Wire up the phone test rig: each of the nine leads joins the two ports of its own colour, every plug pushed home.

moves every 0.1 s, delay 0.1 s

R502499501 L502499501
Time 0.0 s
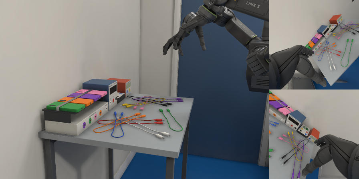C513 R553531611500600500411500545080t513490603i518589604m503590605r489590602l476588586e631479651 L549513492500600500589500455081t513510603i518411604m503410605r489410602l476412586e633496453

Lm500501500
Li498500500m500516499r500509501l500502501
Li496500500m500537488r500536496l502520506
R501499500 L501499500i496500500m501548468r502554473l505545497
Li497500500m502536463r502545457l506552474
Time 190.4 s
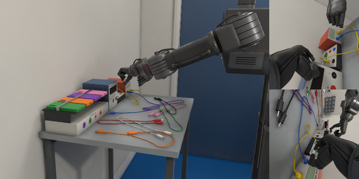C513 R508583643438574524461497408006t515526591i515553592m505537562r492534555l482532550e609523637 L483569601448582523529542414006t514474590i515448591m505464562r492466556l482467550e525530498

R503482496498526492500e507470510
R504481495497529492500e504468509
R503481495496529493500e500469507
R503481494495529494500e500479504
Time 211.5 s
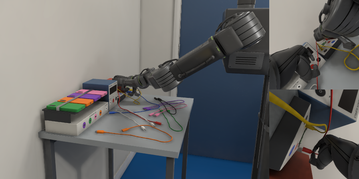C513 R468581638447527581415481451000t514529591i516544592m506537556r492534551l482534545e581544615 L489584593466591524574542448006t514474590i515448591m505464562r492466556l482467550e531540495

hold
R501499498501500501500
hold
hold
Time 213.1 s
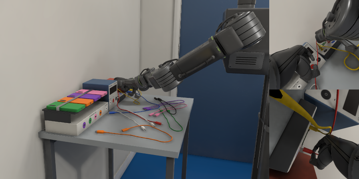C513 R468584638447526581415480451000t513530590i516544592m506537556r492534551l482534545e580545613 L489584593466591524574542448006t514474590i515448591m505464562r492466556l482467550e531540495

hold
Rt502505498r500501499
Ri501495497m500500499l500500499
Rm500500498r499501498
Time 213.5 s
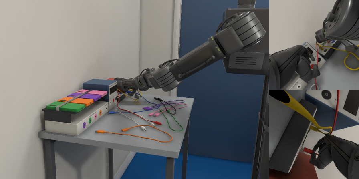C513 R468584638447526581415480451000t513530590i516544592m506537556r492535550l482534545e580545613 L489584593466591524574542448006t514474590i515448591m505464562r492466556l482467550e531540495

R501501498t502506497i501493496l500500498
R502503498500500499500m500500498r500501498
R502504498l500501499
R501504498m500500498
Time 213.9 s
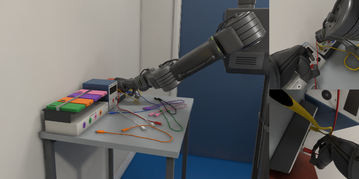C513 R468585638447527581415481451000t513530590i517544592m506537554r492536548l482535543e580545613 L489584593466591524574542448006t514474590i515448591m505464562r492466556l482467550e531540495

R501504498
R500505499
R501505500
R502505502
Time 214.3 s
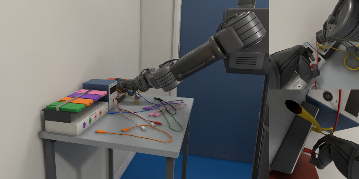C513 R468585638447527581415481451000t512531590i517544593m506537553r492536548l482535543e579545612 L489584593466591524574542448006t514474590i515448591m505464562r492466556l482467550e531540495

R503505501
R503504500
hold
hold
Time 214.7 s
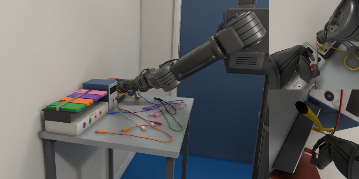C513 R468586638447527581415480451000t512531589i517545593m506537553r492536548l482535543e579545612 L489584593465591525574542448006t514474590i515448591m505464562r492466556l482467550e531540496

R501504499
hold
hold
hold
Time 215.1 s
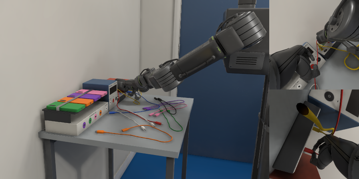C513 R468586638447527581415480451000t512531589i517545593m506537553r492536548l482535543e579545612 L489584593466591525574542448006t514474590i515448591m505464562r492466556l482467550e531540496

hold
hold
hold
R501502498
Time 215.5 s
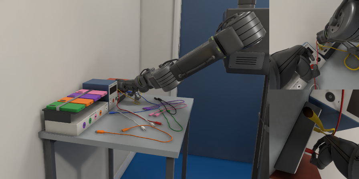C513 R468586638447527581415481451000t512531589i517545593m506537553r492536548l482535543e579545612 L489584593466591524574542448006t514474590i515448591m505464562r492466556l482467550e531540495

R501502497
hold
R500503498
R500503499
